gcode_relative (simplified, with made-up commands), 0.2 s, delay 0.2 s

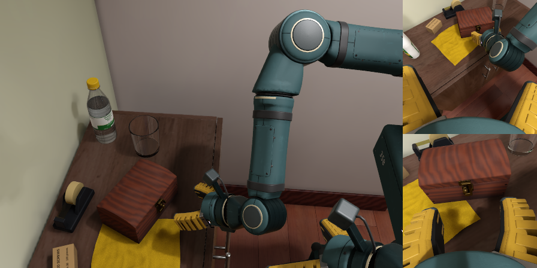R 611 21 891, 78 -36 -51, -40 -92 3, 61. L 423 229 1120, 66 -46 -60, -66 -74 -15, 87. Camera 527 502 1628, 8 -69 -72, -99 -12 0

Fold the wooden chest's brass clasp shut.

T1 G91 G1 X-2.2 Y1.2 Z2.0 A0.3 B0.0 C-0.2 S60.2
